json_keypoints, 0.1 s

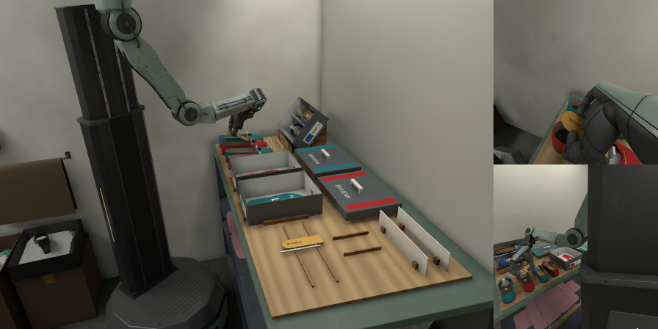R 72 492 113, -28 -34 -90, -78 62 1, 21, tips 22 28 129, 23 83 131, 8 52 82, -13 50 73. Base. Camera 1350 -801 767, -62 67 -41, 76 65 -7
{"arm": {"points": [105.7, 532.9, 220.4, 88.4, 479.4, 112.5, 56.5, 504.9, 112.7], "thumb": [22.2, 28.0, 129.0], "index": [22.6, 83.4, 130.6], "middle": [8.1, 52.5, 82.5], "ring": [-13.1, 49.8, 73.5]}, "base": [0.0, 0.0, 0.000]}

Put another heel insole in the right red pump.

{"arm": {"points": [105.8, 533.2, 219.2, 87.2, 480.5, 111.4, 57.7, 504.0, 111.5], "thumb": [22.2, 29.6, 128.6], "index": [22.6, 80.4, 129.5], "middle": [8.1, 52.5, 83.2], "ring": [-13.1, 49.8, 73.4]}}
